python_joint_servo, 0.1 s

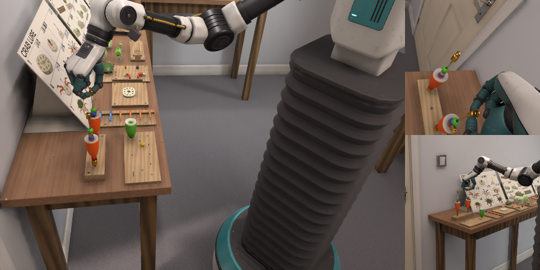R joints 33 35 75 43 -76 -20, 567 -458 183, -1 0 -100, 98 20 0, 0, tips 17 35 106, 19 56 108, 7 44 65, -10 41 58, -21 40 53. Torso joints 449. Base. Camera 949 247 691, -61 -49 -62, -68 72 10
arm.servo_j([0.583, 0.603, 1.312, 0.749, -1.328, -0.342])
arm.gripper.move(0.000)
arm.move_thumb(0.017, 0.035, 0.106)
arm.move_index(0.019, 0.056, 0.108)
arm.move_middle(0.007, 0.044, 0.065)
arm.move_ring(-0.010, 0.041, 0.058)
arm.move_little(-0.021, 0.040, 0.053)
torso.move(0.449)
base.move(0.000, 0.000, 0.000)

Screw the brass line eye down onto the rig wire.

arm.servo_j([0.522, 0.512, 1.415, 0.368, -1.322, 0.172])
arm.move_thumb(0.018, 0.041, 0.104)
arm.move_index(0.020, 0.049, 0.105)
arm.move_middle(0.007, 0.044, 0.063)
arm.move_ring(-0.010, 0.041, 0.057)
arm.move_little(-0.021, 0.041, 0.051)
